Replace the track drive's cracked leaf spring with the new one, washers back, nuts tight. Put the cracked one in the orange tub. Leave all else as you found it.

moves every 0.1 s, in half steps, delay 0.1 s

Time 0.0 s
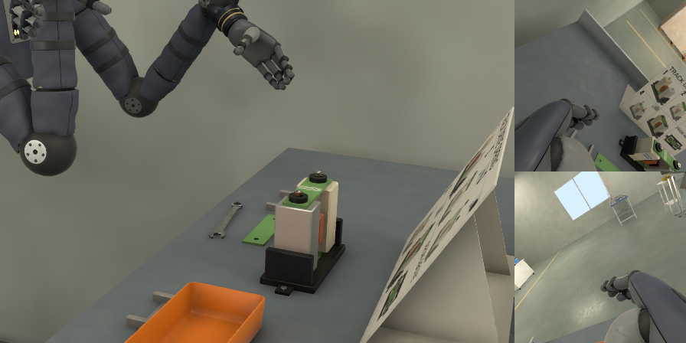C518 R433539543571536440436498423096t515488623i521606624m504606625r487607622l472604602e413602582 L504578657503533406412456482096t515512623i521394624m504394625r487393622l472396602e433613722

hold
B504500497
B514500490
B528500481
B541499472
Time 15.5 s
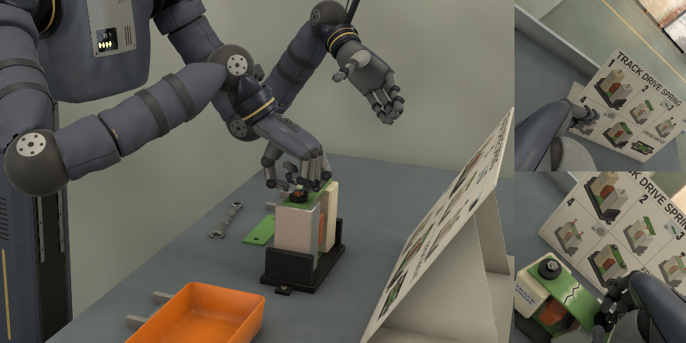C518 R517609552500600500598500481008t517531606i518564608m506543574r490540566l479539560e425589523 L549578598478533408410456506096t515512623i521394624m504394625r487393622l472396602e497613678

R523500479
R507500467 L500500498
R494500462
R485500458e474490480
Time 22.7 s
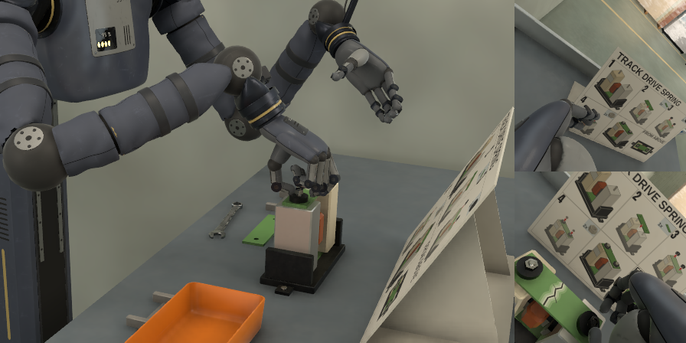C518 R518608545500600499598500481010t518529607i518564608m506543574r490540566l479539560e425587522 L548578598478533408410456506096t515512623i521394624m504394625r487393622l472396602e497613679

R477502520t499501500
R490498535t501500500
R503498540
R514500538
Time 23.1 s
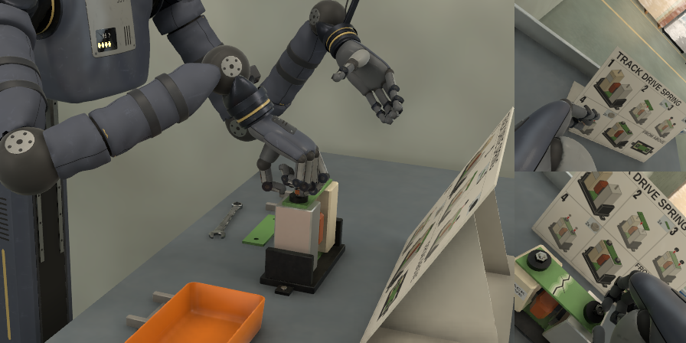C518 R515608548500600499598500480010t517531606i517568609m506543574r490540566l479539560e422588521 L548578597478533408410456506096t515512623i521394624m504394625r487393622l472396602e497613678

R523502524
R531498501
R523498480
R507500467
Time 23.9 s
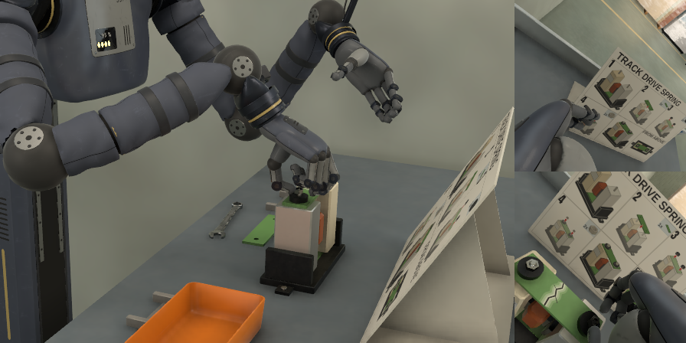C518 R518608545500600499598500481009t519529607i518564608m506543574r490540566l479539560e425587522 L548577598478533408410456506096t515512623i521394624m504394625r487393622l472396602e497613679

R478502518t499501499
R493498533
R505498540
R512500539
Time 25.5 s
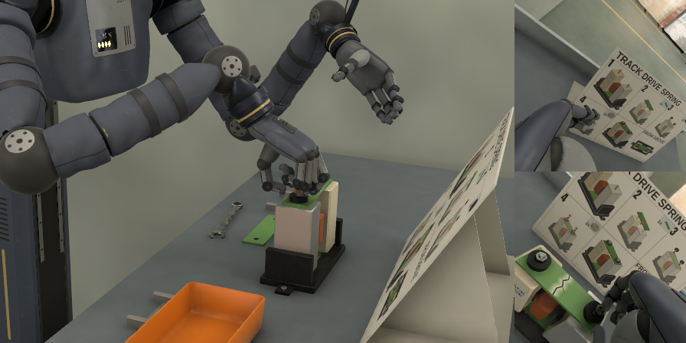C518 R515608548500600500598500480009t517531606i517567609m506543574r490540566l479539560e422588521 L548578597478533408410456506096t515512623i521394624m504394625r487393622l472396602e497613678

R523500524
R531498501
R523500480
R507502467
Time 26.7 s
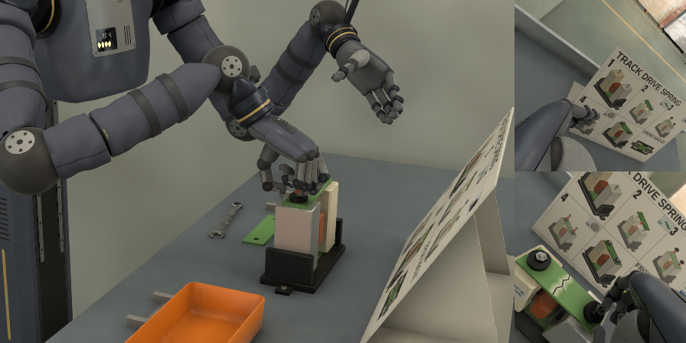C518 R515608548500600500598500480009t517531606i517567609m506543574r490540566l479539560e422588521 L548578597478533408410456506096t515512623i521394624m504394625r487393622l472396602e497613678

R523502524
R531498501
R523498480
R507500467
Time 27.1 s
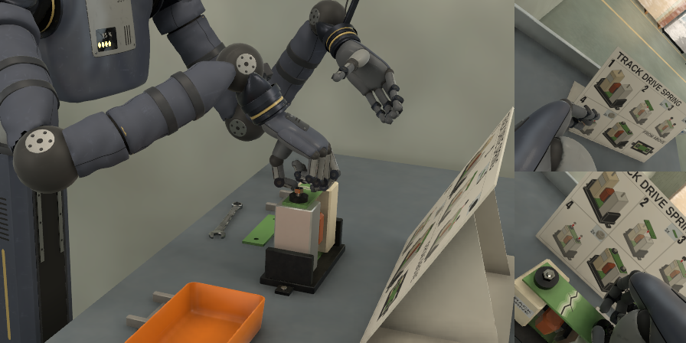C518 R520608551500600500598500481008t517530607i518564608m506543574r490540566l479539560e428588524 L548578598478533408410456506096t515512623i521394624m504394625r487393622l472396602e497613679

R494500462
R486500460t497502499
R476500470t494504498
R469502493t496504497
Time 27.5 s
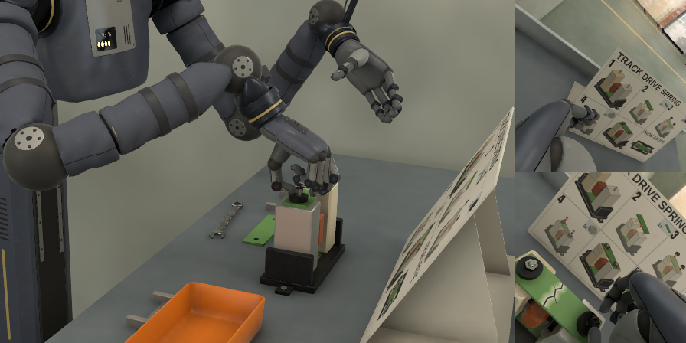C518 R518608545500600499598500481010t518529607i518564608m506543574r490540566l479539560e425587522 L548577598478533408410456506096t515512623i521394624m504394625r487393622l472396602e497613679

R477502520t500501499
R491498533t501500500
R499498524
hold
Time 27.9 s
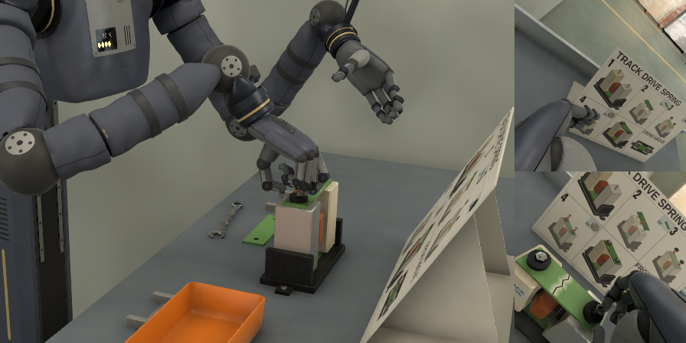C518 R515608548500600500598500480009t517531606i517567609m506543574r490540566l479539560e422588521 L548578597478533408410456506096t515512623i521394624m504394625r487393622l472396602e497613678

hold
R497500505i501495498
R498500508
R503500521i501494498
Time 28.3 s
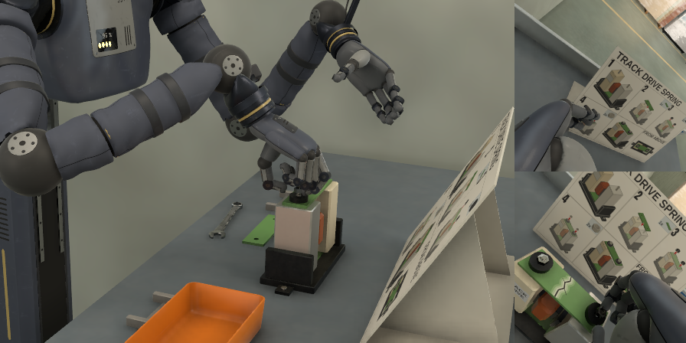C518 R515608548500600500598500480010t517530606i517567609m506543574r490540566l479539560e422588521 L549578597478533408410456506096t515512623i521394624m504394625r487393622l472396602e497613678

R510500531i501493498
R522500521i501493498
R531500501i500497499
R523500480i500502500
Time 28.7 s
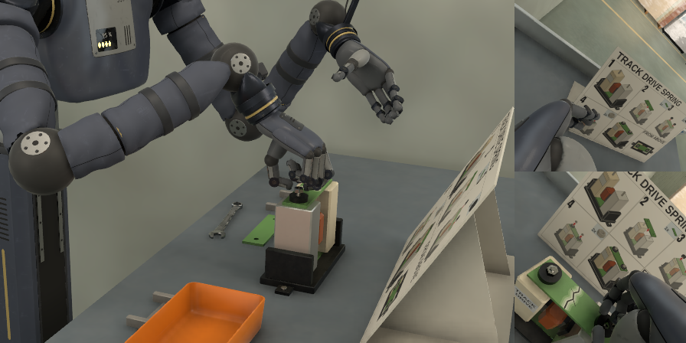C518 R518608552500600500598500481006t517531606i518561607m506543574r490540566l479539560e426589523 L548578598478533408410456506096t515512623i521394624m504394625r487393622l472396602e497613679

R507500467i500503501
R494500462e481490484
R486500460e476488480
R476500468t494502499
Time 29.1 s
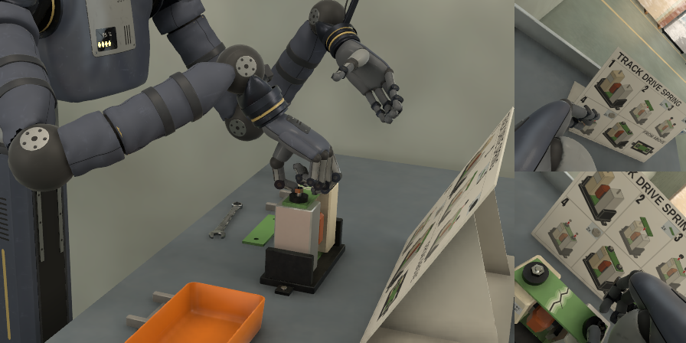C518 R519608547500600499598500481010t521528608i518563608m506543574r490540566l479539560e426588523 L548577598478533408410456506096t515512623i521394624m504394625r487393622l472396602e497613679

R471502493t497502499
R479502520t500501500
R492498535t501500500
R503498540
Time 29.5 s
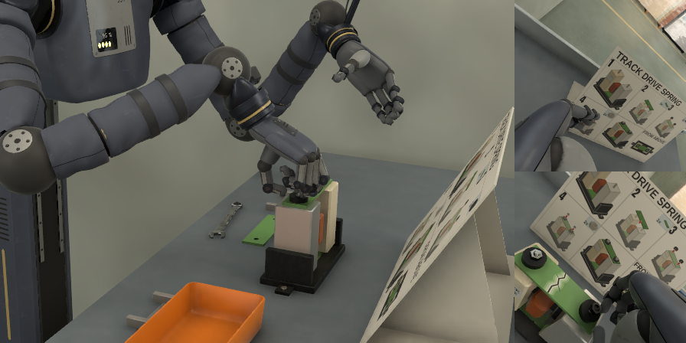C518 R515608547500600500598500481008t517531606i518564608m506543574r490540566l479539560e421587520 L548578597478533408410456506096t515512623i521394624m504394625r487393622l472396602e497613678

R512500538
R522500519i500496498
R531500499
R523500480
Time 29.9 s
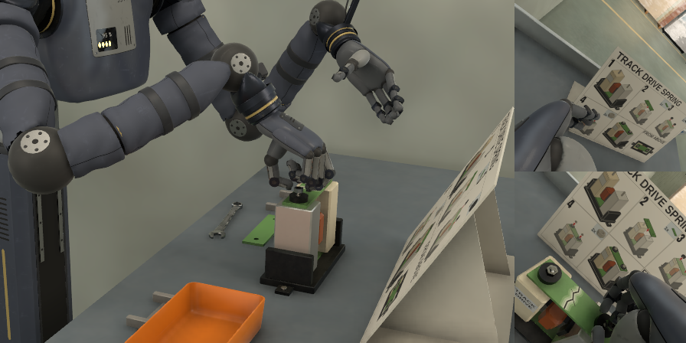C518 R519608552500600500598500481008t518530606i518564607m506543574r490540566l479539560e426588523 L548578598478533408410456506096t515512623i521394624m504394625r487393622l472396602e497613679

R507500469
R494498462i500500501
R488498462
R489500485t496504498
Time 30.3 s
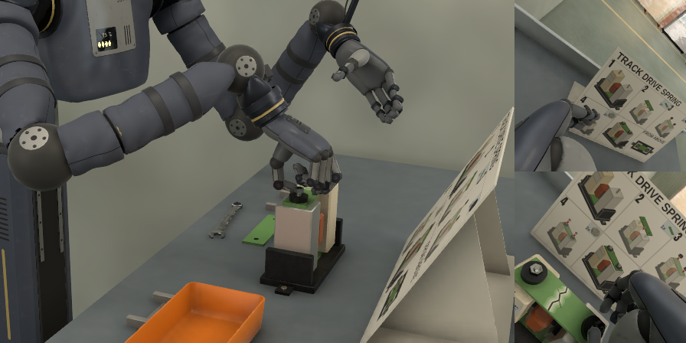C518 R519608547500600499598500481011t520527608i518564608m506543574r490540566l479539560e426587522 L548577598478533408410456506096t515512623i521394624m504394625r487393622l472396602e497613679

R492504519
R495500523
R495498511
R498498502t501500500
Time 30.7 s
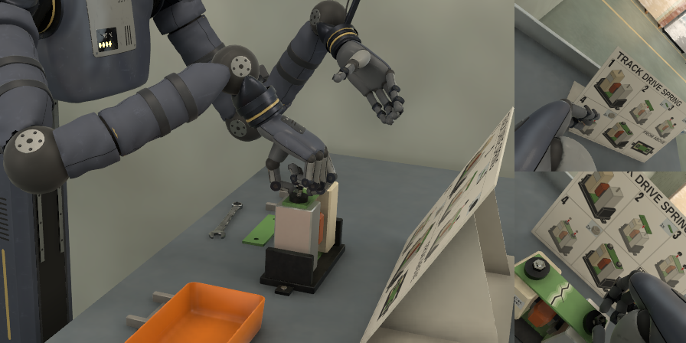C518 R518608548500600500598500481008t517531606i518564608m506543574r490540566l479539560e425588522 L549578598478533408410456506096t515512623i521394624m504394625r487393622l472396602e497613679

hold
hold
hold
Rt500504501i501494500
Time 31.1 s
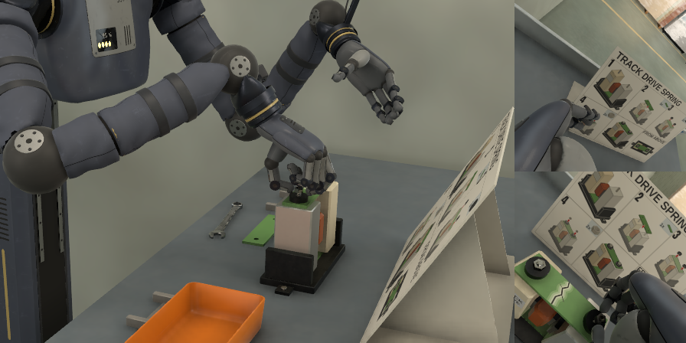C518 R518608548500600500598500481008t518531606i518564608m506543574r490540566l479539560e425588522 L549578597478533408410456506096t515512623i521394624m504394625r487393622l472396602e497613679

hold
Rt500504500i501494499
Rt500498499i500499499
Rt500500498i500497498m500500499r500500499l500500499
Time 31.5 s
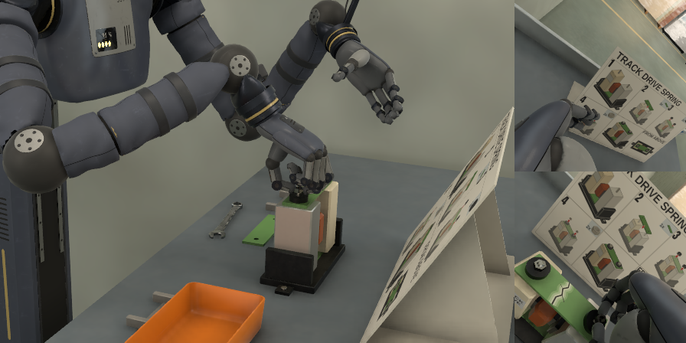C518 R518608548500600500598500481002t518534607i519559608m506543574r490540566l479539560e425588522 L548578597478533408410456506096t515512623i521394624m504394625r487393622l472396602e497613679

Rt500503498i500495498m500500497r500500497l500500497
Ri500496498l501500497
Rt501505499i501496499m500500497r500500497
Rm500500497r500500497l501501498
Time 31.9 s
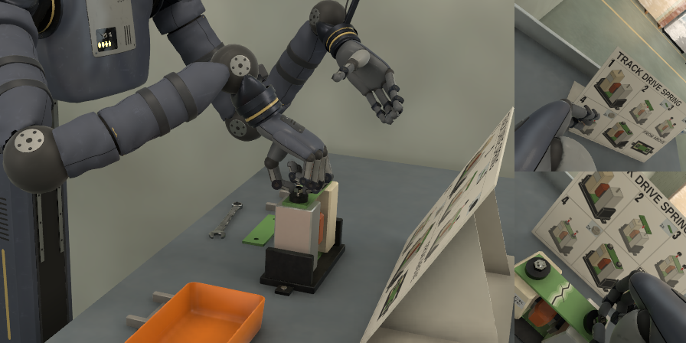C518 R518608548500600500598500481002t518533606i518557608m506543571r490540563l479539557e425588522 L548578598478533408410456506096t515512623i521394624m504394625r487393622l472396602e497613679

Ri501495498m500500497l500500498
Rm500500497r500500497l500500498
R500500500500492500500m500500497l500500498 L500500500
R500498500500476500500t500505498m500500497r500500497l500501498
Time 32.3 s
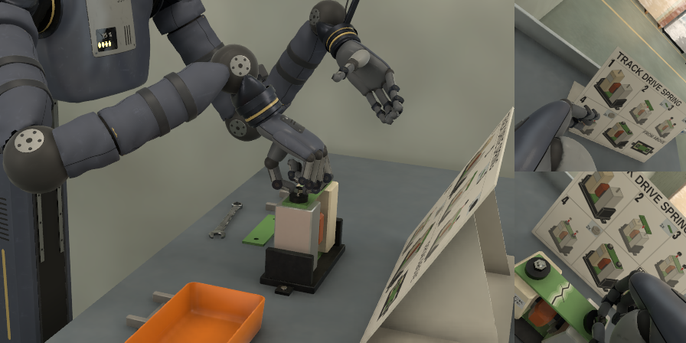C518 R518608548500600500598500481002t518534606i519557608m506543567r491540560l479540554e425588522 L548578598478533408410456506096t515512623i521394624m504394625r487393622l472396602e497613679

R500498500500466500500
R500498500500464500500m500501498r499501498l500501498
R500494500500472500500
R500490500500486500500
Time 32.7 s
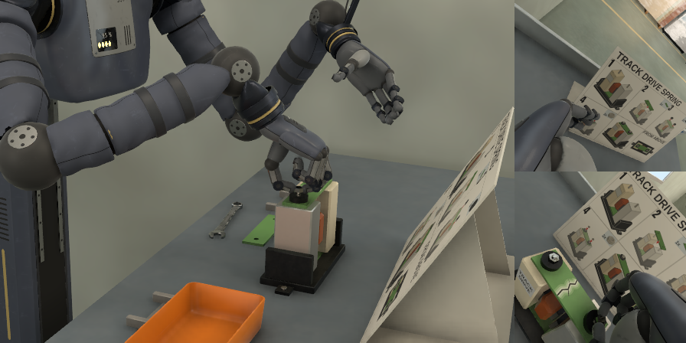C518 R518608548500600499600500505002t518534606i519557608m506544564r490541557l479541552e423586520 L548578597478533408410456506096t515512623i521394624m504394625r487393622l472396602e497613679

R497482503500496498500m500501499r500501499l500501499
R490468506501500496500
R469466518498504491500
R441480534496508483500r500502499
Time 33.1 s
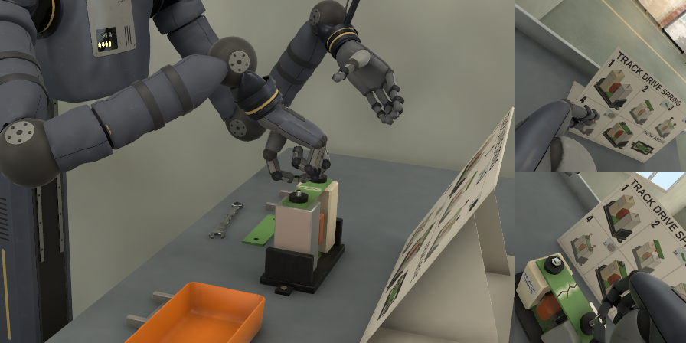C518 R516603549502600499600498508002t518534606i519557608m506545563r490542556l478542551e423584519 L549578597478533408410456506096t515512623i521394624m504394625r487393622l472396602e497613679

R422506546497510479500
R419528550497512479500
R429548550500514482500
R443564547503514488500
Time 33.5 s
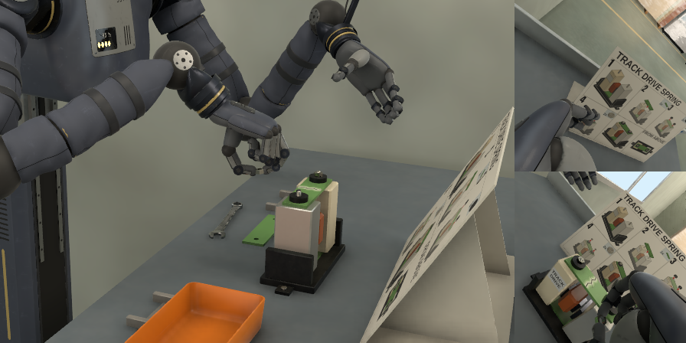C518 R501605559517598495599483500002t518534606i519557608m506545563r490543555l478542551e409590518 L548578597478533408410456506096t515512623i521394624m504394625r487393622l472396602e497613679

R454574543502512498500e453538526
R462582541503512507500e471536528
R469586538505514515500
R473588537507514522500
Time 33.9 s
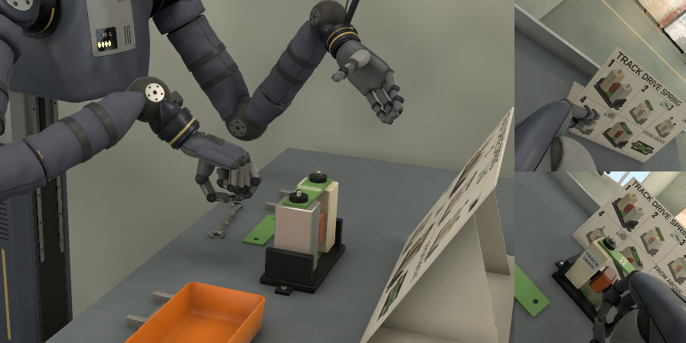C518 R491622568517599496598483490002t518534606i519557608m506545563r490543555l478542551e397598523 L548578597478533408410456506096t515512623i521394624m504394625r487393622l472396602e497613679

R478584534507512524500
R484580527503510521500
R491566514501506513500
R496550507501502506500
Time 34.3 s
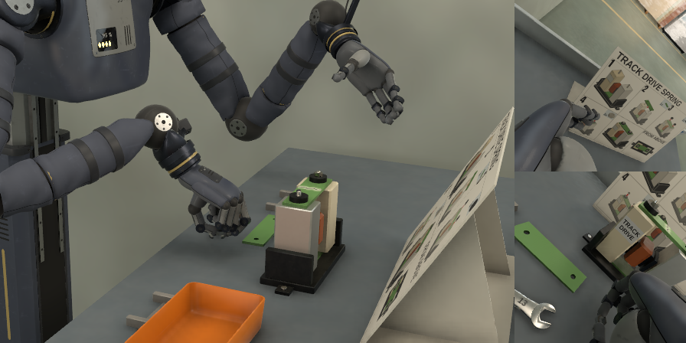C518 R487640574501600499598499481002t518534606i519557608m506545563r490543555l478542551e398606531 L549578598478533408410456506096t515512623i521394624m504394625r487393622l472396602e497613679

R500530502
hold
hold
hold
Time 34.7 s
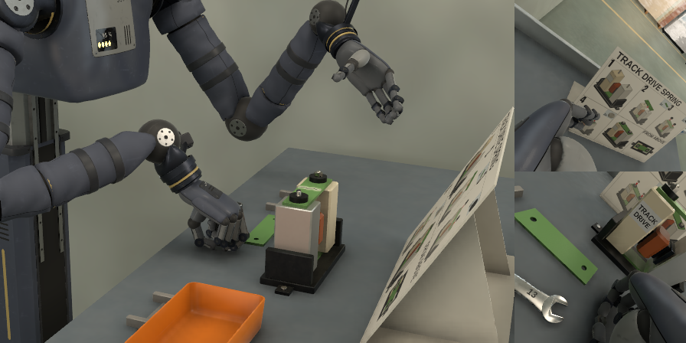C518 R486645575499600500598501481002t518534606i519557608m506545563r490543555l478542551e397608533 L548578597478533408410456506096t515512623i521394624m504394625r487393622l472396602e497613679

Rt500502499i500498499
Rt500499500i500499500
Rt500498500i500501500
Rt500497500i500503500
Rt500496500i500504500
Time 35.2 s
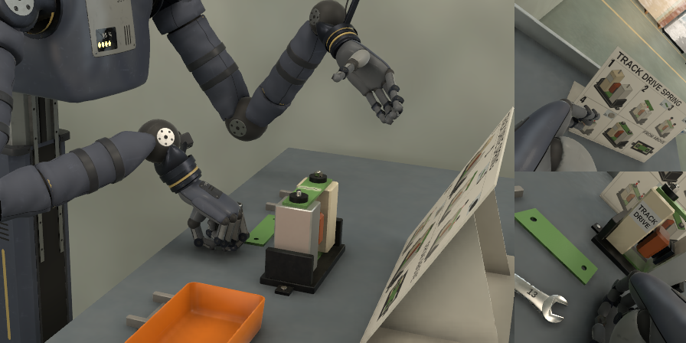C518 R486645575499600500598500481004t518532607i518558608m506545563r490543555l478542551e397608533 L548578598478533408410456506096t515512623i521394624m504394625r487393622l472396602e497613679

Rt500494501i499508500m500499503r500499502l500499501
Rt500498500i499508500m500498507r500496504l501497503
Ri499507500m500498507r500499505l500499504
Rm500500506r500499503l500499503
